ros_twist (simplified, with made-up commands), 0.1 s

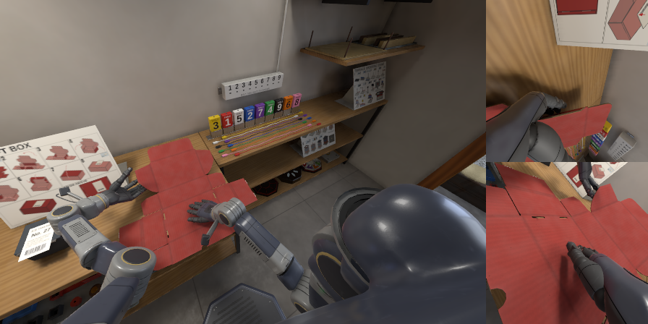R 426 -44 804, 4 1 -100, 86 50 4, 31, tips 55 104 74, 27 143 98, 5 156 99, -17 144 99, -40 121 88. L 685 152 954, 44 -86 24, -38 7 92, 96, tips 15 12 123, 21 -106 124, 4 -106 125, -12 -108 121, -28 -104 102. Base. Head -28 46. Camera 105 -37 1474, 61 -32 -72, -47 -88 0

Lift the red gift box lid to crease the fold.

right_twist: {linear: {x: 0.000, y: 0.000, z: 0.000}, angular: {x: 0.00, y: 0.00, z: 0.00}}
right_gripper: {position: 0.015}
right_thumb: {thumb_x: 0.000, thumb_y: 0.000, thumb_z: 0.000}
right_index: {index_x: 0.000, index_y: 0.000, index_z: 0.000}
right_middle: {middle_x: 0.000, middle_y: 0.000, middle_z: 0.000}
right_ring: {ring_x: 0.000, ring_y: 0.000, ring_z: 0.000}
right_little: {little_x: 0.000, little_y: 0.000, little_z: 0.000}
left_twist: {linear: {x: -0.113, y: 0.002, z: 0.077}, angular: {x: 0.08, y: -0.80, z: -0.21}}
left_gripper: {position: 0.096}
left_thumb: {thumb_x: 0.000, thumb_y: 0.000, thumb_z: 0.000}
left_index: {index_x: 0.000, index_y: 0.000, index_z: 0.000}
left_middle: {middle_x: 0.000, middle_y: 0.000, middle_z: 0.000}
left_ring: {ring_x: 0.000, ring_y: 0.000, ring_z: 0.000}
left_little: {little_x: 0.000, little_y: 0.000, little_z: 0.000}
cmd_vel: {linear: {x: 0.000, y: 0.000}, angular: {z: 0.00}}
head: {pan: 0.00, tilt: 0.00}
